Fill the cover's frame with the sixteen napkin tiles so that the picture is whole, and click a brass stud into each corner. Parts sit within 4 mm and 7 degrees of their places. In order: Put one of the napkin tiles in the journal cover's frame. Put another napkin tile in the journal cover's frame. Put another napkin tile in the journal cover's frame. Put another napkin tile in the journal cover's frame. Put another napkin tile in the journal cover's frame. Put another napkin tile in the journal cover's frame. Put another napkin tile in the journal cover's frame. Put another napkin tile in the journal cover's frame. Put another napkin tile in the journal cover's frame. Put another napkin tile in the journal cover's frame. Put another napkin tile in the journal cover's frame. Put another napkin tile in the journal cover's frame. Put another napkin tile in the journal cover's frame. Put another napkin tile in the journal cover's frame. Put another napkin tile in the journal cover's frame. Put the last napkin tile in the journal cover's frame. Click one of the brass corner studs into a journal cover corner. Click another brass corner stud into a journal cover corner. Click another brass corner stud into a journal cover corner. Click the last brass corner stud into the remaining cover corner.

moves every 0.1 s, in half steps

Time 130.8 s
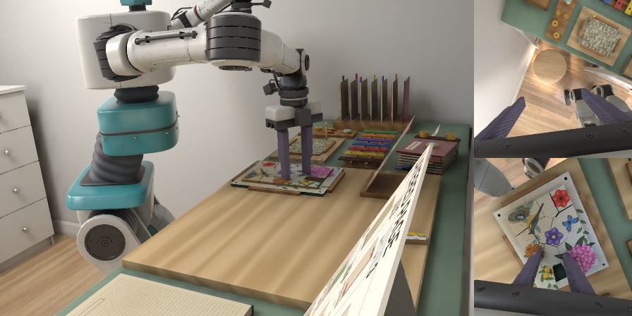C517 R528593502500600500589500546049e497508436 L504540634500600500509500400128e450501678

hold
hold
R500490500
R501478496500498500496
R508472480500496500500
R520472456500492500500
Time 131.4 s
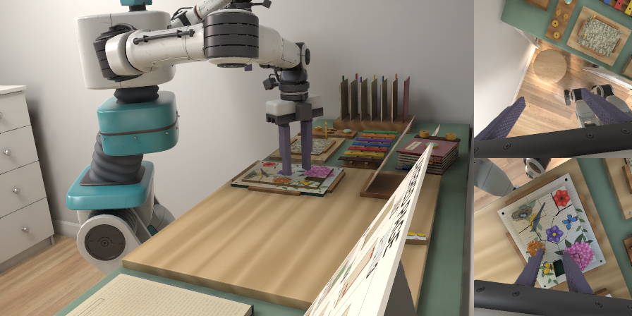C517 R529589500500600500588500547045e495507434 L504541634500600500509500400128e450501678

R535482425500486500500
R547494401500482500500
R550500390499480502500e464502466
R551502388500478500500e467500471
R553502389498478499500
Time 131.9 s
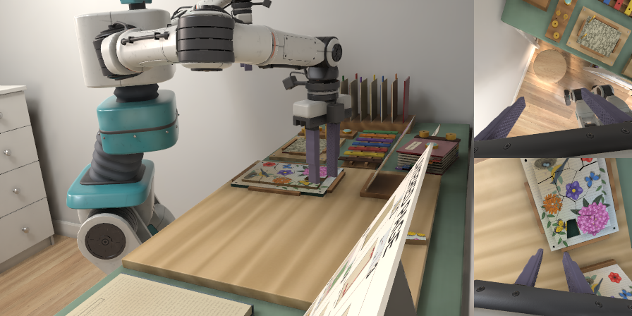C517 R541586474500600501579500562045e485507424 L504540634500600500509500400128e450500678

R551500388498480499500
R552498390498480499500
R553500389499478498500
R553502389499478498500
R552500392498480499500
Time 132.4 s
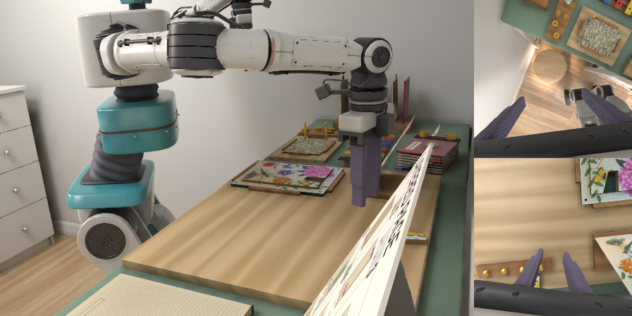C517 R555587442500600501565499576045e483509423 L504540634500600500509500400128e450500679

R546500403498482499500
R540502418498484499500
R530512442499488498500
R521522467499492498500
R511522485
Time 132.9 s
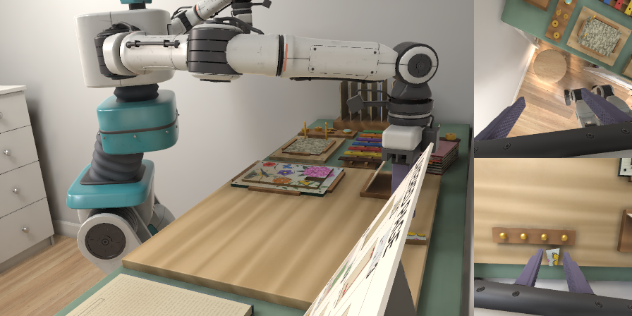C517 R564589422500600501555499584045e490512428 L504540634500600500509500400128e450500678

R503516497
R501508502
R500504500498500499500
hold
R500500500
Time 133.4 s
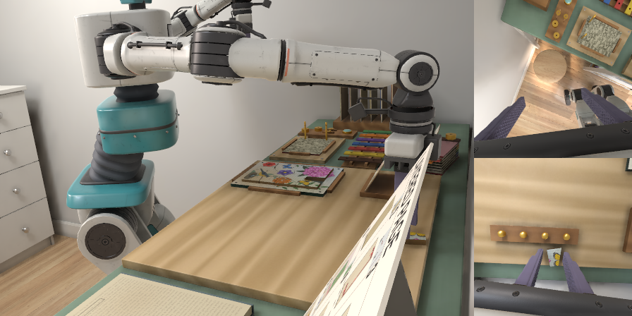C517 R565591422500600500554500584045e490513429 L504540634500600500509500400128e450500678

hold
R501506502
R501514502
R502516501
R500512500
R500506500
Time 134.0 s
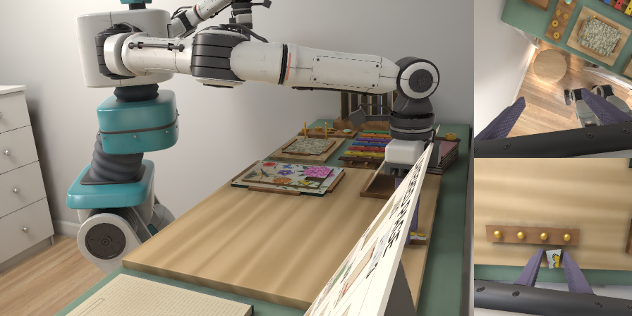C517 R565594422500600500554500584045e491514429 L504540634500600500509500400128e450500678

R500502500500500500460
R500502500500500500460
R500502500500500500460
hold
hold
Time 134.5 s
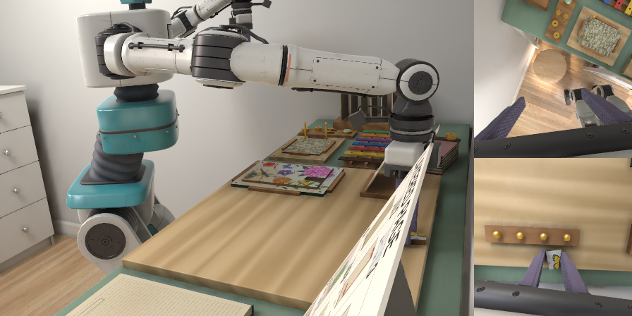C517 R565595422500600500554500584032e491515429 L504540634500600500509500400128e450500678

R500500500500500500490
R500498500500500500490
R500488500500500500490
R498476501500502500500e499482498 Le500500500
R490466512500516500500
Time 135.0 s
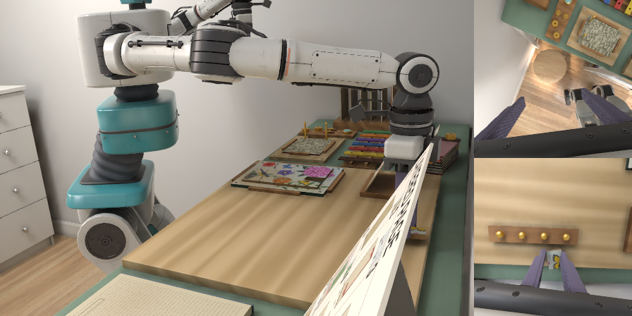C517 R564591422500600500556500583032e491513429 L504540634500600500509500400128e450500678

R482464524500536500500
R471476541499562502500
R462488555499582502500
R460494563502590501500
R461498566502590501500
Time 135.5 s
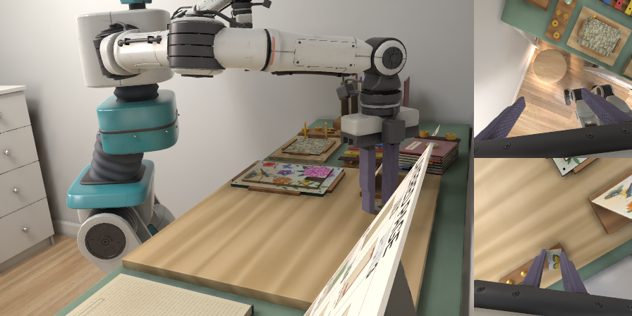C517 R555586436500600499596500528032e483509423 L504540634500600500509500400128e450500678

R465500567502592501500
R468500565502592501500e493490496
R469500566502592501500
R473500567500592500500
R475500568500592500500
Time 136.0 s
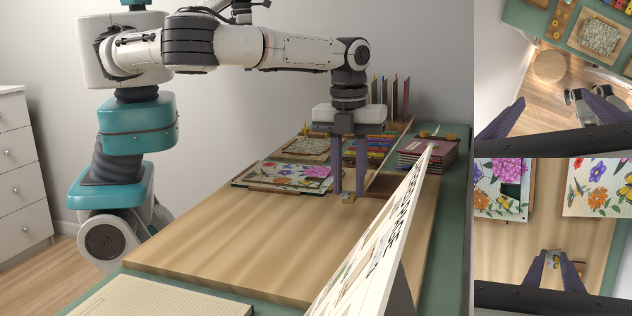C517 R547586455500600499583499444032e481507421 L504540634500600500509500400128e450501678

R475500568502592501500
R478500571502592501500
R480502571502592501500
R485500571500592500500
R487500571500592500500e530486526
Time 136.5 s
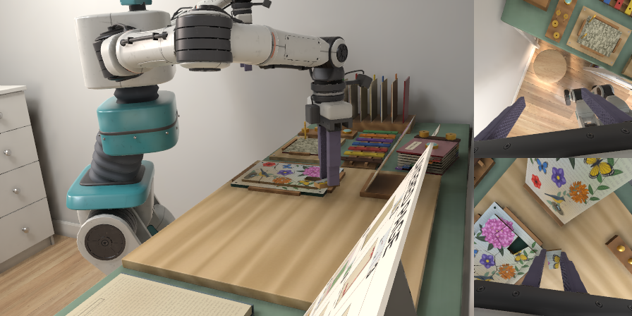C517 R542586475500600500510500400032e486507425 L504540634500600500509500400128e450501678

R488500574500592500500
R491500572502590501500
R493500565502582501500
R496502555500570500500
R498508541500548500500
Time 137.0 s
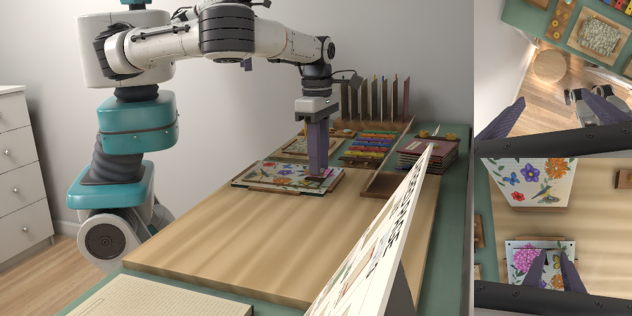C517 R540587493500600500439500421032e495505433 L504541634500600500509500400128e450500678

R501514525502530501500
R501518511502516501500
R499516502
R500508500
hold
